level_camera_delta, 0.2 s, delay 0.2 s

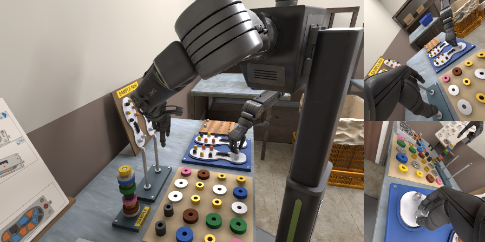R 232 529 856, 0 100 0, -84 0 -54, 11, tips 10 24 104, 20 48 106, 5 47 105, -9 35 47, -18 35 43. L -63 334 632, 0 100 0, -14 0 -99, 38, tips 13 -5 104, 12 -73 105, 5 -36 63, -9 -33 55, -18 -33 50. Base. Camera 572, -1 40 92, 100 3 0

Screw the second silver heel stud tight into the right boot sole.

R503500500500612500489t507514496i498492497m500495497r500501500l500500500 L500500499500500500499t500501500i500499500m500500500r500500500l500500500 B500500500
